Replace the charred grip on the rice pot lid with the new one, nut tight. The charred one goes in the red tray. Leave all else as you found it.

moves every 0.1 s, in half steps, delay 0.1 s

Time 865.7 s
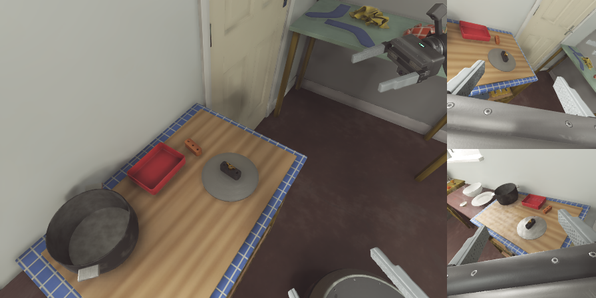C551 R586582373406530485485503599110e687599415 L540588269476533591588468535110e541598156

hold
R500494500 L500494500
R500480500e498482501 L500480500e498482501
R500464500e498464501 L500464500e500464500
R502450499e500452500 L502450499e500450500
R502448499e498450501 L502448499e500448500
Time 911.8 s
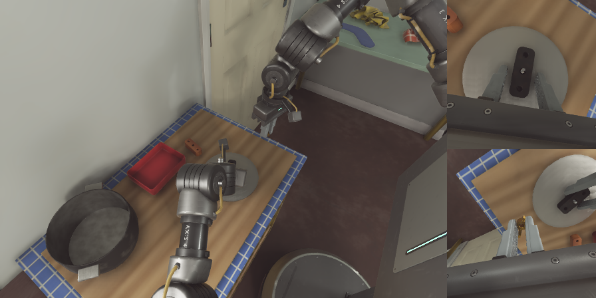C551 R538639377500600500425500433013e584534400 L510666360514580558597500477044e488624259

L498500501482500504460e496450539
R499500498 L499502498492500502460
L499500498498500501460e495482503
L502500499500500500464e497492499
R500500500 Le497494499
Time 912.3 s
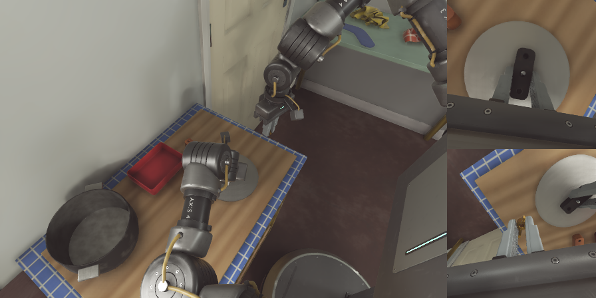C551 R538639378500600500425500433013e586533401 L510666360512586549597500477027e486613268

hold
hold
hold
hold
L500492500
L500482500
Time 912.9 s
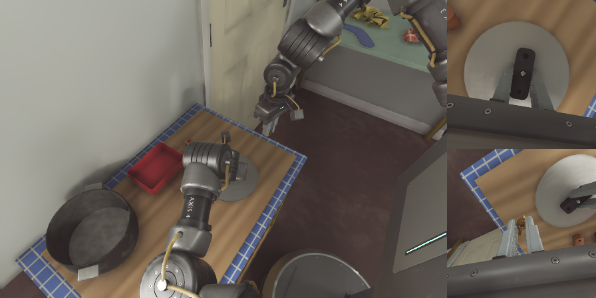C551 R538639378500600500425500433013e586533401 L510666360512586549597500477026e486612268

L500462500e490460502
L497448499500498500500e486442502
L480442500500492500500e486440498
L461452502500486500500e488442497
L433464507500476500500e490454492
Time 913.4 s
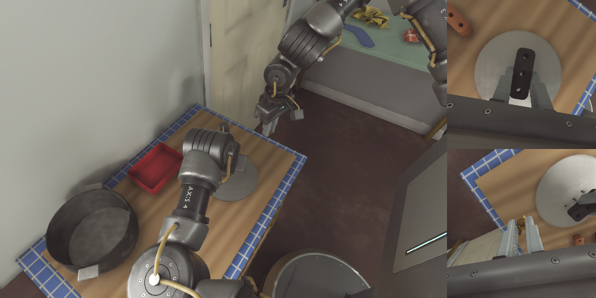C551 R539638378500600500425500433013e586533401 L507655360509586550598500481026e483600268

L411480508500466500500e492468493
L398490508500460500500
L393496508500460500500
L393496508501460502500
L393500508501460502500
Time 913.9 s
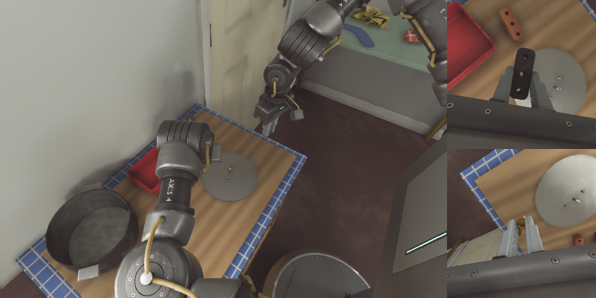C551 R538639378500600500425500433013e586533401 L482652362494586550599499513026e482595267

L396504509501460502500
L396510509500460500500
L398522508500460500500
L402530508501462502500
L422532508499470503500
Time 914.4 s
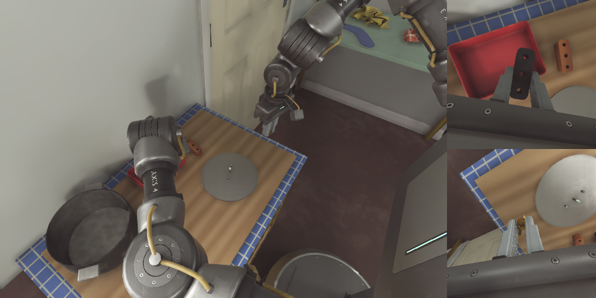C551 R538639378500600500425500433013e586533401 L457656365478586545589499545026e485594274

L445526506499478503500
L475514503
L494504501
L500500500
hold
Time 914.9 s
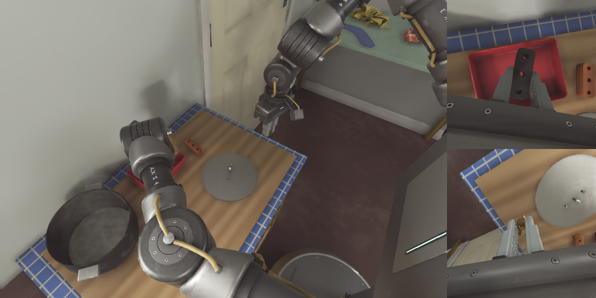C551 R538639378500600500425500433013e586533401 L449659365473586543585500553026e487595278

hold
hold
L502506499
L502516499
L503530497
L503540497
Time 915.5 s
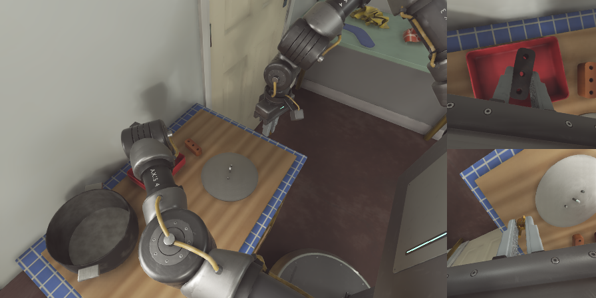C551 R538639378500600500425500433013e586533401 L450662365473586543585500553026e488597278

L502542495
L501536497
L503524497
L502512499500500500516
hold
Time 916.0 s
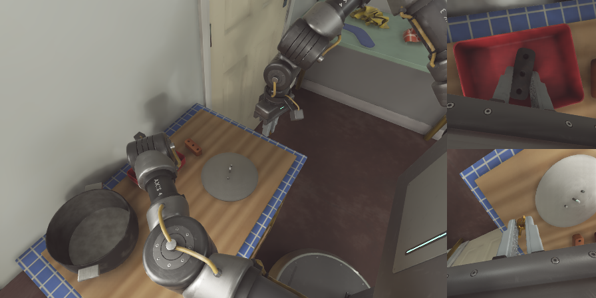C551 R538639378500600500425500433013e586533401 L450670365473586543585500553026e488601277

L500504500
hold
hold
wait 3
L500488500
L502476499
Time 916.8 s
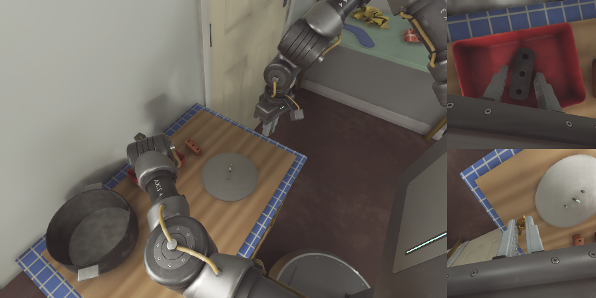C551 R538639378500600500425500433013e586533401 L450670364473586543585500553042e488602277

L506458504503498501500
L517446512503496503505
L538448529506492504500
L561462547510488507500
L579480560512486508500
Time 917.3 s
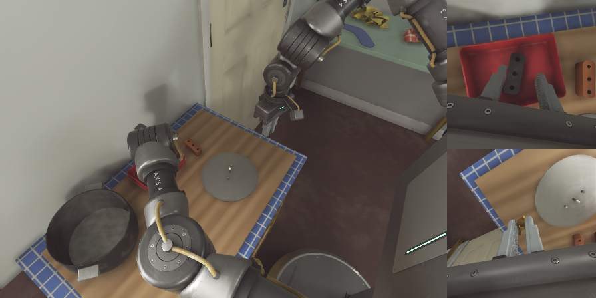C551 R538639378500600500425500433013e586533401 L455660368470584544582500557047e488598278

L583490565513484509500
L587502568514484511500
L581508561512486512500
L564510548509488509500
L545508534507492506500
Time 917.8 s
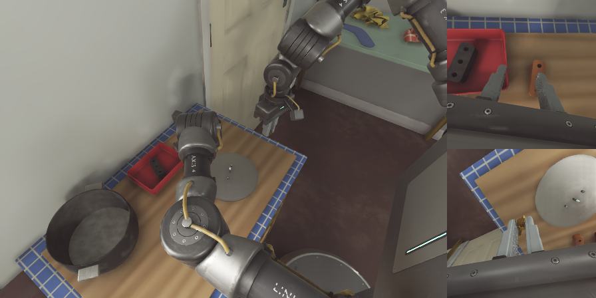C551 R538639378500600500425500433013e586533401 L475659383457576548575500567047e496603289

L521506517
hold
L499500498500500500500
hold
L500500500
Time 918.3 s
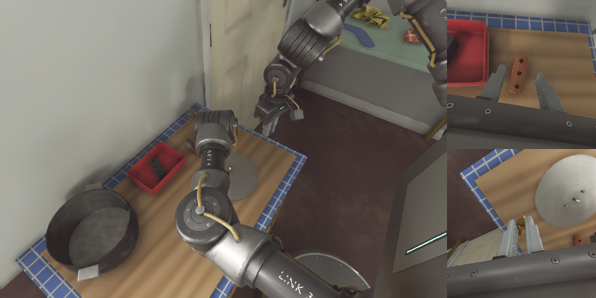C551 R538639378500600500425500433013e586533401 L479660387454574549573500569047e498604291

L499506503
L495518504500498500500
L494534505
L494548505500498500500
L494548505
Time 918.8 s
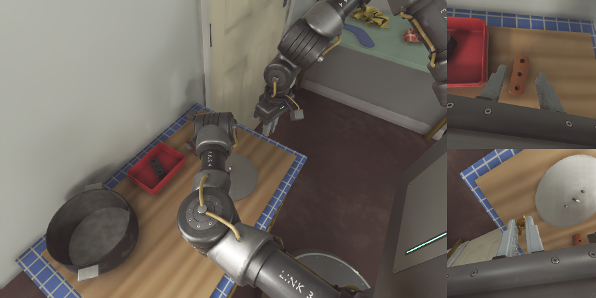C551 R538639378500600500425500433013e586533401 L478664387454574548572500569047e499606292

L496536502
L498518501500500500460
L500508500500500500460
L500502500500500500460
L502502499500500500460
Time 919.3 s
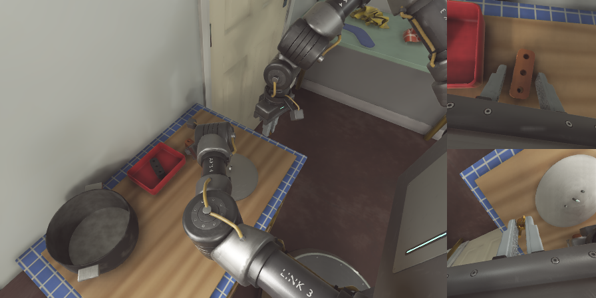C551 R538639378500600500425500433013e586533401 L478671388454575548572500570039e500609292

L500500500500500500468
hold
L500500500
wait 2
L500492500
L502482499
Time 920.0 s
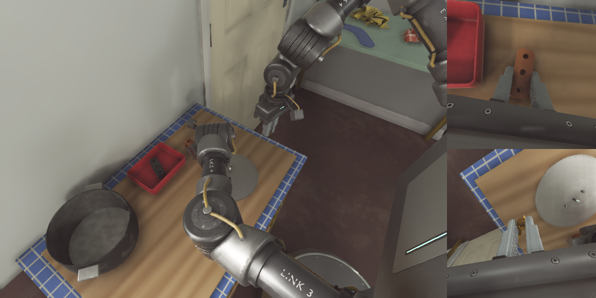C551 R538639378500600500425500433013e586533401 L478671388454575548572500570026e500609292

L501462497
L504446494500504500500
L512436479500514500500
L523440463500524500500
L534450449500532500500
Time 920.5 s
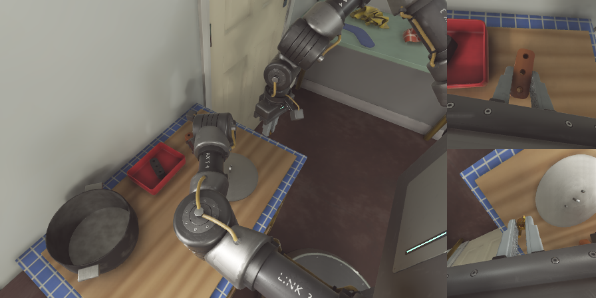C551 R539639378500600500425500433013e586533401 L480659384457574552577500563026e495603287

L537460441500538500500
L540476439500540500500
L542488439499542498500
L544496438499542498500
L541498437499542498500
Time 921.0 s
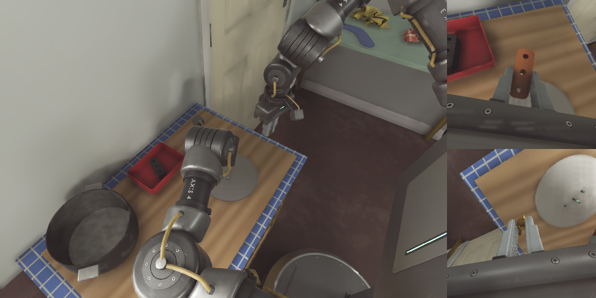C551 R538639378500600500425500433013e586533401 L490652370476574563594500535026e484602268

L543500436499542498500
L542502439500542500500
L542504439500542500500
L542506439499542498500
L542508439499542498500
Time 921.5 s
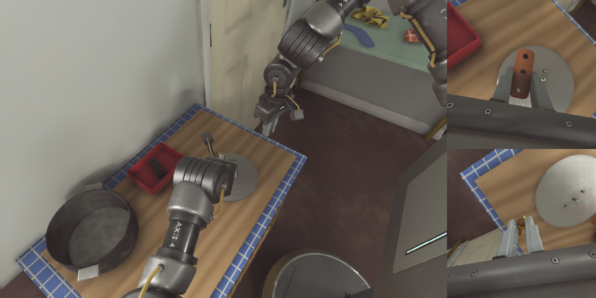C551 R538639378500600500425500433013e586533401 L500653354499574567600500500026e479604250

L541510441499540498500
L531508453502532499500
L522506468502522499500
L512504483
hold
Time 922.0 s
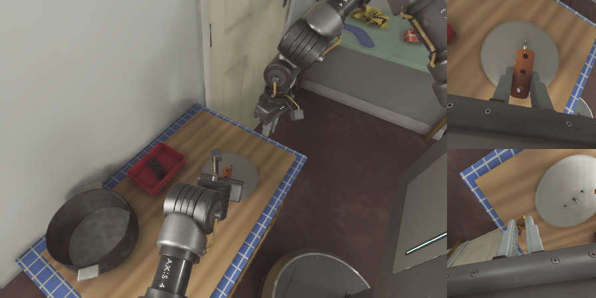C551 R538639378500600500425500433013e586533401 L506654344515574566597500477026e478606240

hold
hold
L503498512
L505498526
L509498549498498501500
L512500563
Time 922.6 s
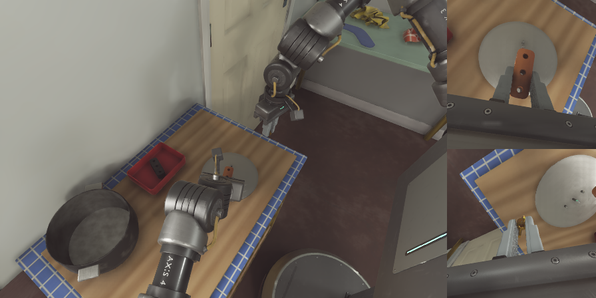C551 R538639377500600500425500433013e586533400 L507654347516574565597500477026e478606245

L514502564500498500500
L513506556
L508512536
L504520518500498500500
L502530504
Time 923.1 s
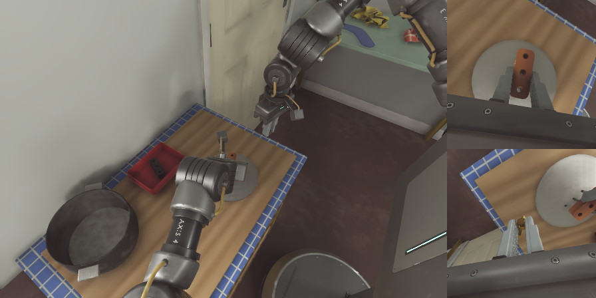C551 R539639378500600500425500433013e586533401 L510656360515574565598500478026e481607256

L501536502
L500538500
L500536500
L500526500
L500518500
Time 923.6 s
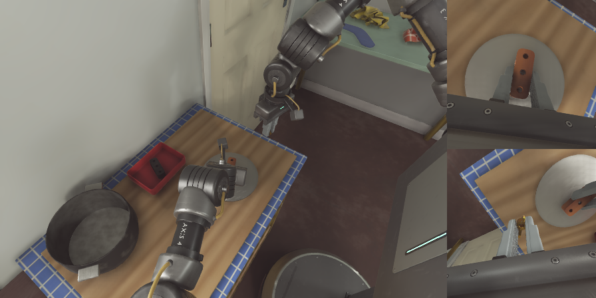C551 R538639378500600500425500433013e586533401 L510665360514574565598500479026e482613256

hold
hold
R485502492 L500500500500500500520
R467506482 L502498499
R438510467 L499498498506500499500
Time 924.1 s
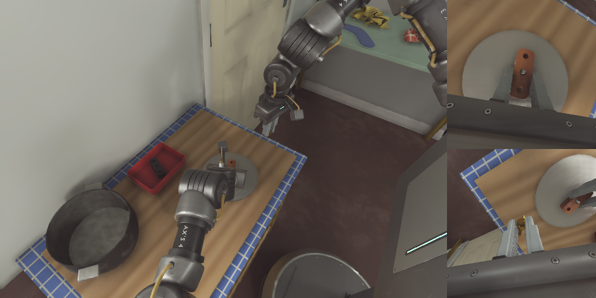C551 R537639377500600500425500433013e583534399 L510666360514574565598500479027e483614256

R418516456 L498498496514500496500
R408524450 L498500492522500494500
R412532448 L498500490530500493500
R424542456 L498500490536500492500
R438548467 L498498492539500493500
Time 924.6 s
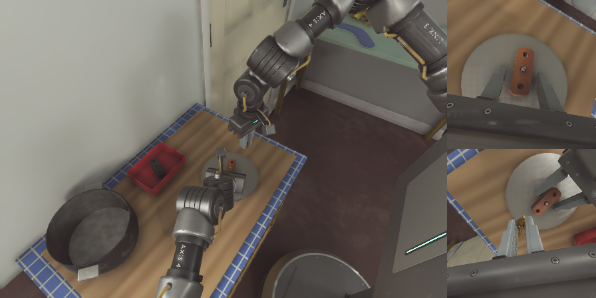C551 R517645366501600500425500433013e566543385 L510666359517562576598500479046e484623244

R457542478 L500498491539500493500
R472528487 L498498492536498492500
R488512492 L499498494530498493500
R497504497 L500498496521500497460
L499498498511500499460
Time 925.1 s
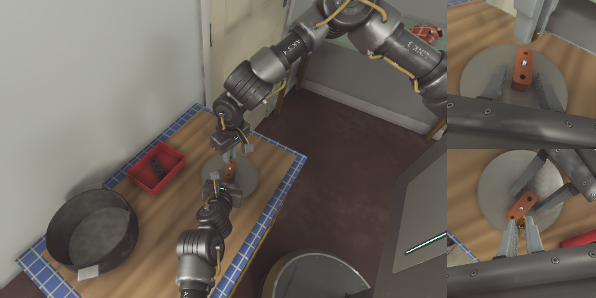C551 R508652362500600500425500433013e561550380 L509666357519539590598500479046e489634232

L500500500504500498460
L501500502502500499466
L500500500500500500500
hold
hold
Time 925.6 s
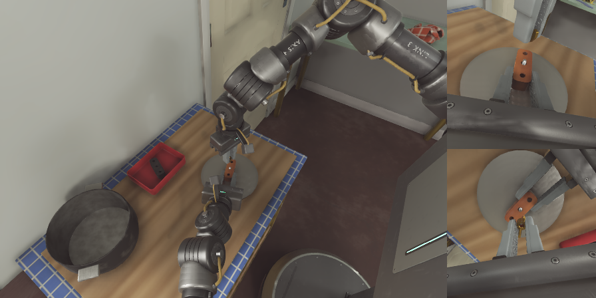C551 R509652362500600500425500433013e560550380 L509665357519534592598500479026e490636230

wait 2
R502506499 L503502501
R503514497 L503504501
R506526495
R506534495 L500504500
R505536496
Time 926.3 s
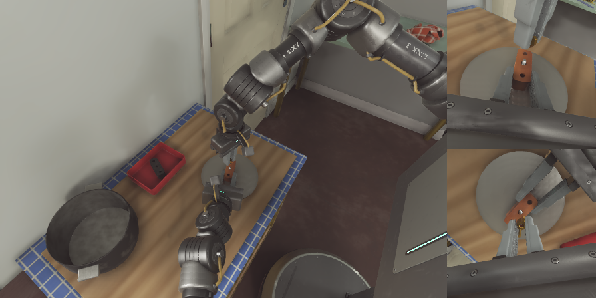C551 R509656361500600500425500433013e559553381 L509665357519534592598500479026e490636230

R501530497
R502520499
R500512500500506500500
R500506500500544500500
R500502500500586500500
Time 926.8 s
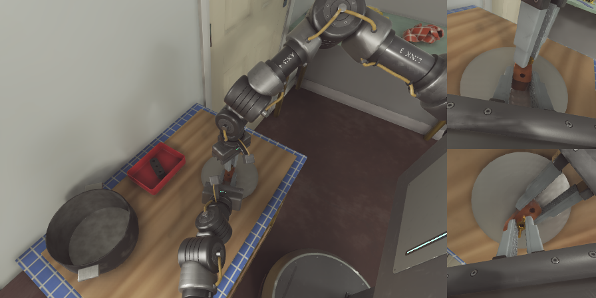C551 R510661360500600500423500436013e558556382 L509665357519534592598500479026e490636230

R498502501500610500500
R498502501500616500500
R498502501500616500500
R498502501500620500500
R498502501500618500500
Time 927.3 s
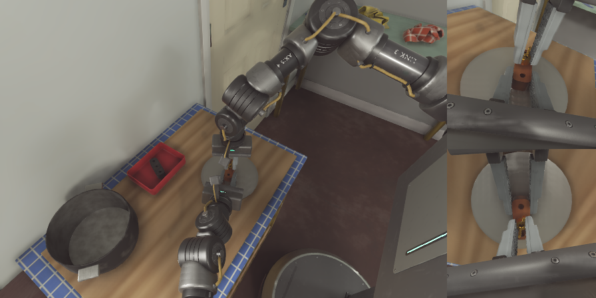C551 R510661360500600500403500524013e559563386 L509665357519534592598500479026e490636230

R498502501500616500500e498526510
R498502501500616500500
R498502501500616500500
R498502501500618500500
R498502501500618500500e501514506
